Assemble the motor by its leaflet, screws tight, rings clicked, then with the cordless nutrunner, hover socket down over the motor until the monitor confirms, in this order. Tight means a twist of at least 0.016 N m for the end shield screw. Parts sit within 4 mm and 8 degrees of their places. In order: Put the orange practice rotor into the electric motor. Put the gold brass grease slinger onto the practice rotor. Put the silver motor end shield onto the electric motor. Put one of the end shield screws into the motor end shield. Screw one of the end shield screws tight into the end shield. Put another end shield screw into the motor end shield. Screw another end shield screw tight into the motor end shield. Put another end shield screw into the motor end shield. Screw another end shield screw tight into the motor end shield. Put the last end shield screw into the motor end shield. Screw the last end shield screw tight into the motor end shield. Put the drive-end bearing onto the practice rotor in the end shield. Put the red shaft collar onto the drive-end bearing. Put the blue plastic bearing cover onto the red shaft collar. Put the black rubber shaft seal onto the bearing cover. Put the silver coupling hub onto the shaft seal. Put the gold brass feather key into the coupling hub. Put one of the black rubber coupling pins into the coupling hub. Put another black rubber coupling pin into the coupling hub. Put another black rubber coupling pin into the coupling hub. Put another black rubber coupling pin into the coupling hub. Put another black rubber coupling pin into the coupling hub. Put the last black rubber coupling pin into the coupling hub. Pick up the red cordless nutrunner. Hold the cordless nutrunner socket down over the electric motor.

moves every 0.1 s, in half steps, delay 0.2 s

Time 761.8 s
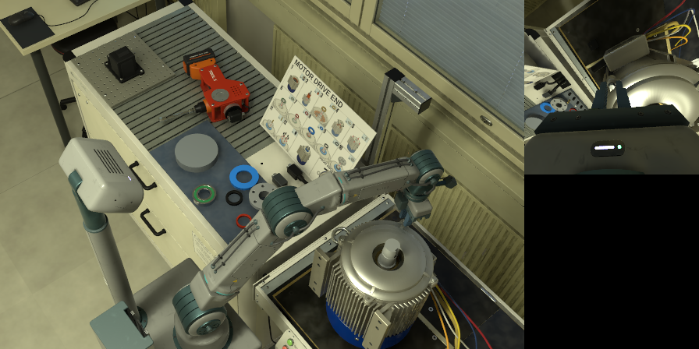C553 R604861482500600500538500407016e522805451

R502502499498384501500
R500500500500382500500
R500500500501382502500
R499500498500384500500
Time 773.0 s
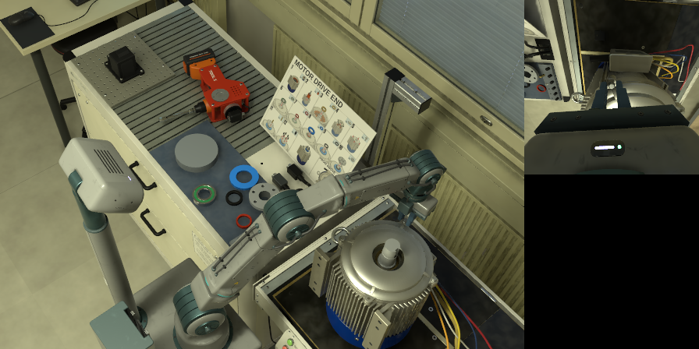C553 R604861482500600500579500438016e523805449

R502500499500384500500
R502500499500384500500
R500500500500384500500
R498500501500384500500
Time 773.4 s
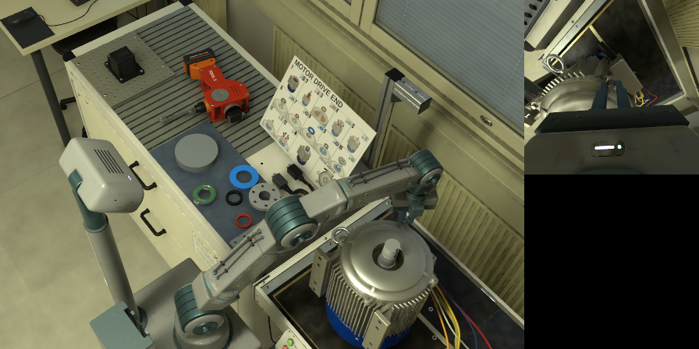C553 R604861482500600500598500518016e524805445

R500500500500384500500
R500500500500398500484
R500500500500476500500
R500500500500562500500
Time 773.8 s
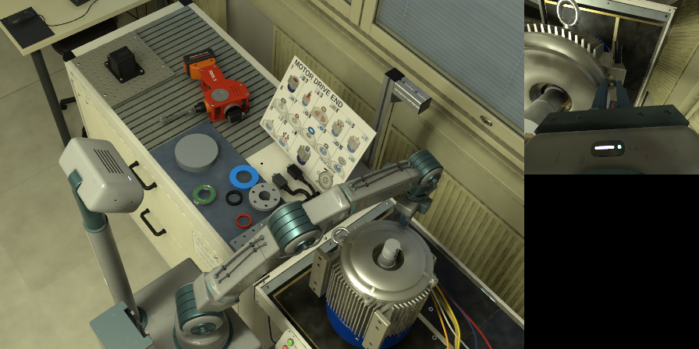C553 R604861482500600500554500584016e526805442

R500500500500608500500
R500500500500618500500
R500500500500618500500
R500500500500616500500
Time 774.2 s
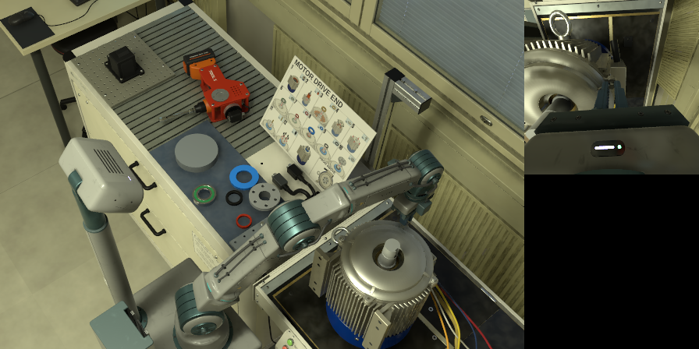C553 R604861482500600500583500556010e526805443

R500500500500616500500
R500500500500616500500
R500500500500618500500
R500500500500618500500
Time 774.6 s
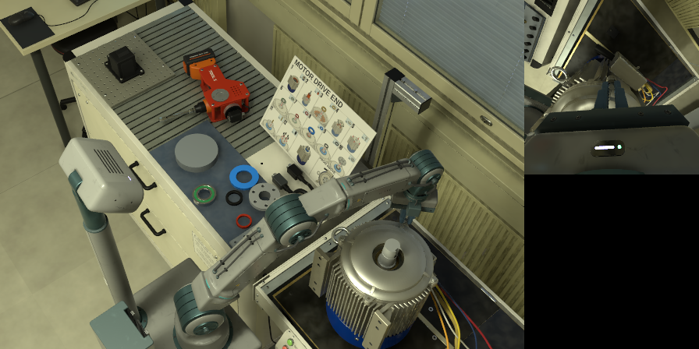C553 R604861482500600500597500476010e524805446

R500500500499616498500
R500500500499616498500
R500500500500616500500
R500500500500616500500
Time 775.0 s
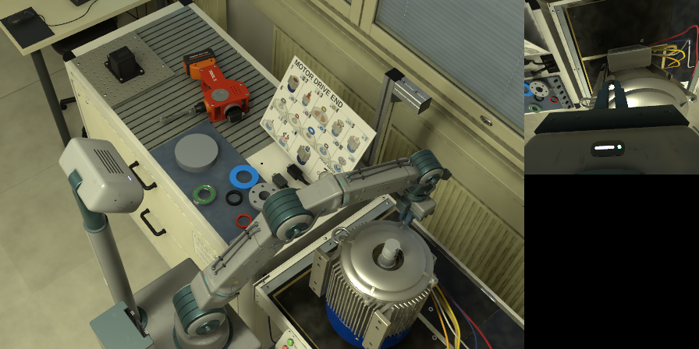C553 R604861482500600500547500412010e523805450

R500500500500616500500
R500500500499618498500
R500500500499618498500
R500500500499616498500
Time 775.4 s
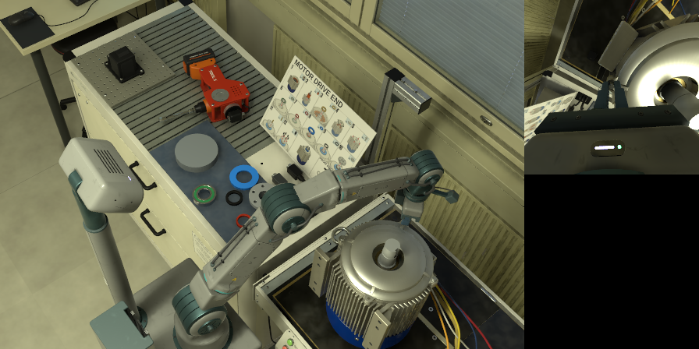C553 R604861482499600500466500406010e522806453

R500500500500616500500
R500500500500616500500
R499500498499616498500
R499500498499616498500
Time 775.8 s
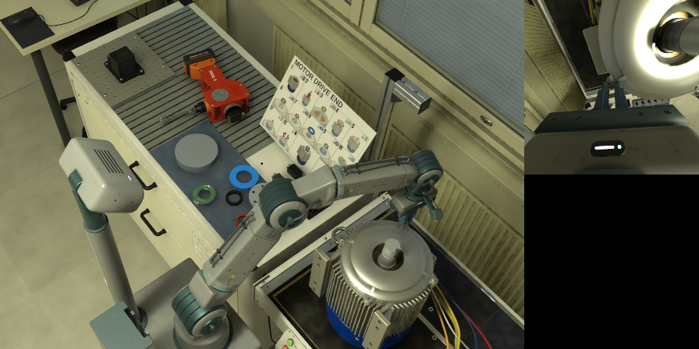C553 R604861482500600501407500462010e520806457

R498500499499618498500
R498500499500610500500
R498500499500570500500
R498500501500528500500
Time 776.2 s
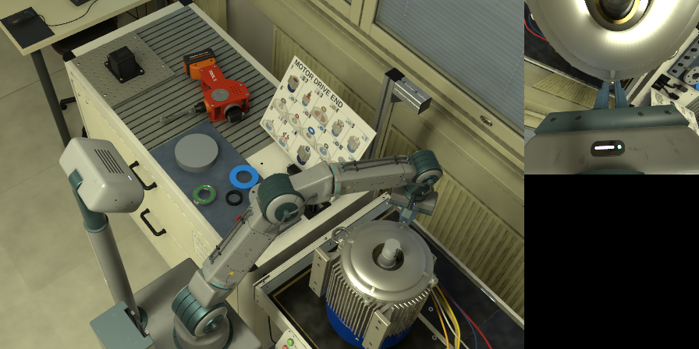C553 R604861482500600501410500544010e519807461

hold
hold
R498500499498452501510
R498500499498406501506
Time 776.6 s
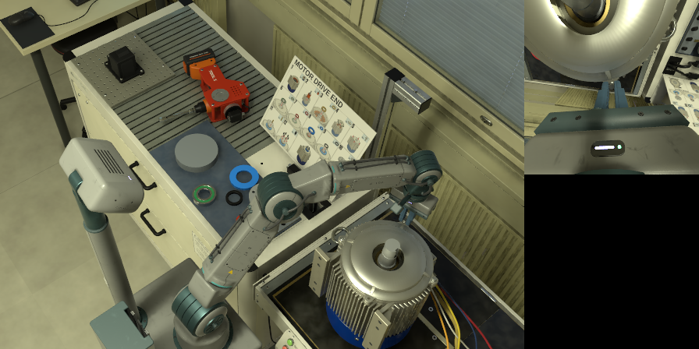C553 R604861482500600501422500562010e519807463

R498500501501382502500
R500500500501382502500
R502500499501384502500
R500500500500384500500
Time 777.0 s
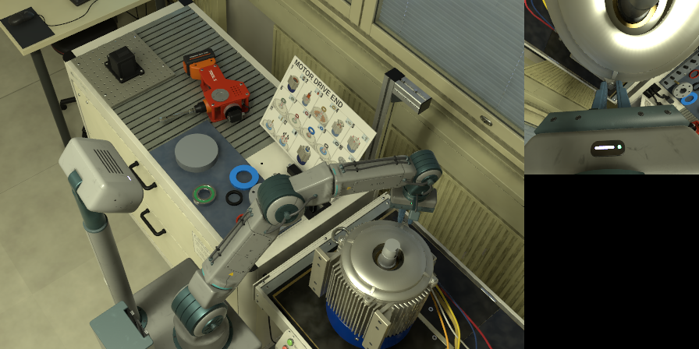C553 R604861482500600500400500503016e519806460

R500500500500384500500
R499500498500382500500
R500500500501382502500
R500500500501384502500
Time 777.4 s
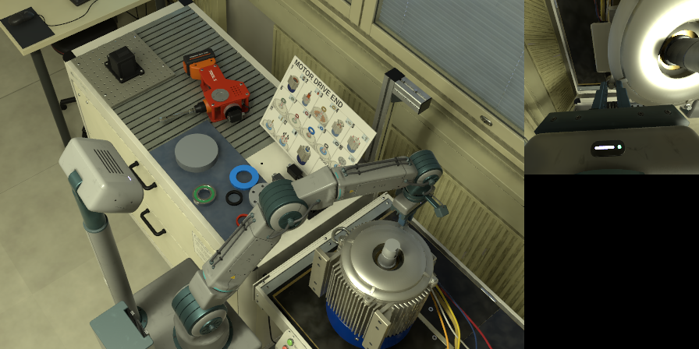C553 R604861482500600500431500428016e520806456

R500500500500384500500
R500498500500384500500
R500498500500384500500
R502500499498384501500
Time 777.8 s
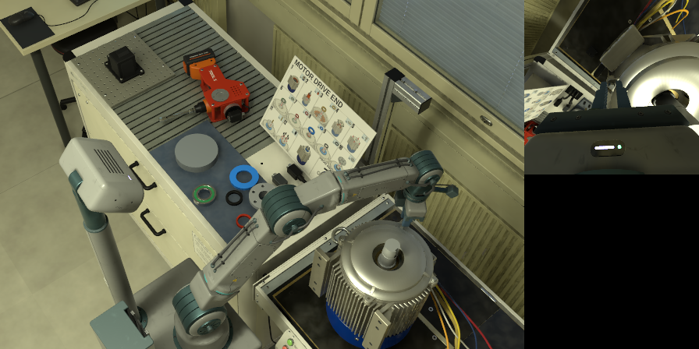C553 R604861482500600500507500400016e522805452

R502500499498384501500
R500500500500384500500
R500500500501384502500
R499500498500384500500
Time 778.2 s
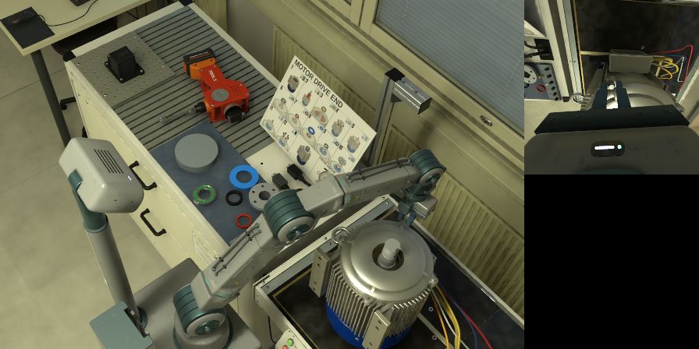C553 R604861482500600499579500438016e523805449

R500500500500384500500
R500500500500382500500
R500500500500382500500
R500500500500384500500
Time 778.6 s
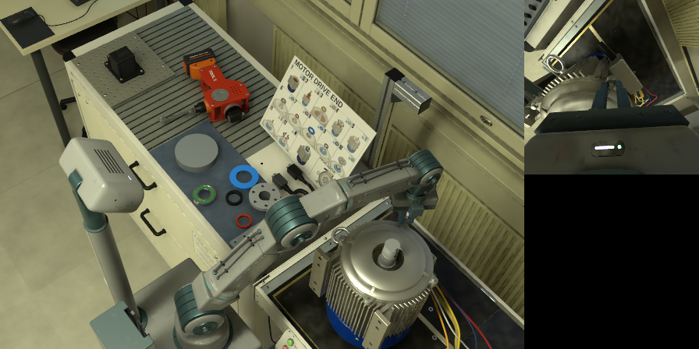C553 R604861482500600500599500517016e524805445

R500500500500384500500
R500500500500400500484
R500500500500476500500
R500500500500560500500
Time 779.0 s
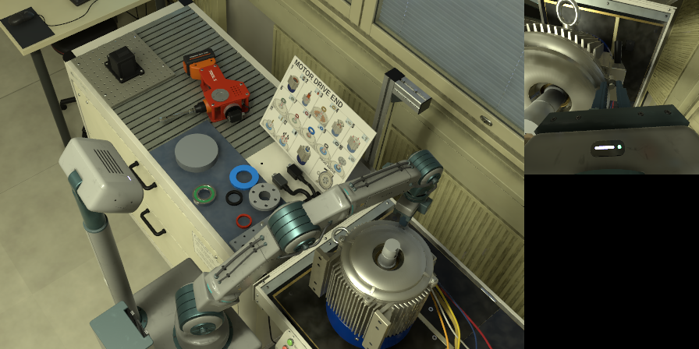C553 R604861482501600500554500584016e526805442

R498500501500608500500
R498500501500618500500
R498500501500618500500
R500500500500616500500
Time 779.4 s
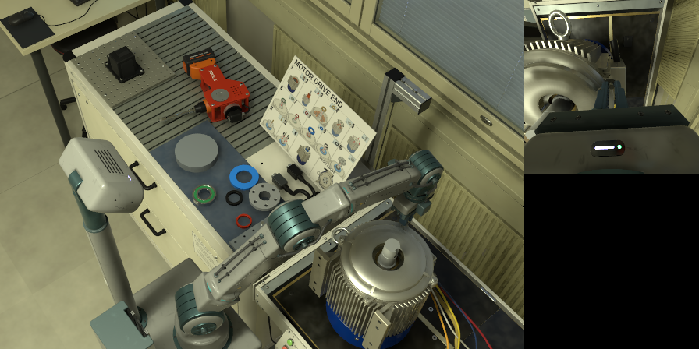C553 R604861482500600500583500556010e526805443

R500500500500616500500
R500500500500616500500
R500500500500616500500
R500500500499616498500
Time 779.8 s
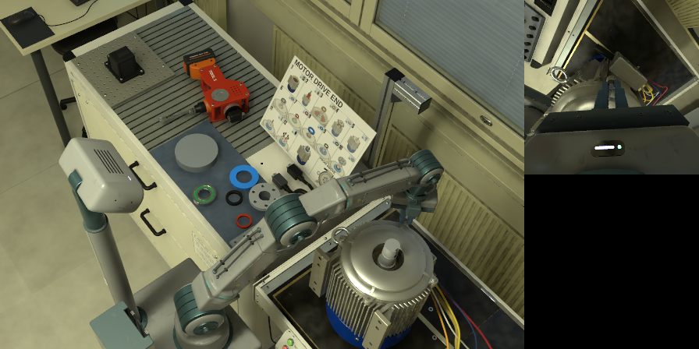C553 R604861482500600500597500476010e524805446

R500500500499618498500
R500500500500618500500
R500500500500616500500
R500500500499616498500
